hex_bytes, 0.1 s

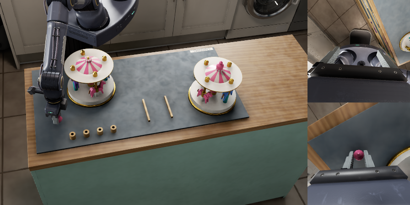R -327 1234 940, -5 100 2, 9 -1 100, 28. L 70 853 1594, 0 100 0, -43 0 -90, 110. Base. Camera 1276, 4 76 64, 100 -6 0

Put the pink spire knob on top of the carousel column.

7F77FC80A800A3780CFF9805801801800800800000800800800
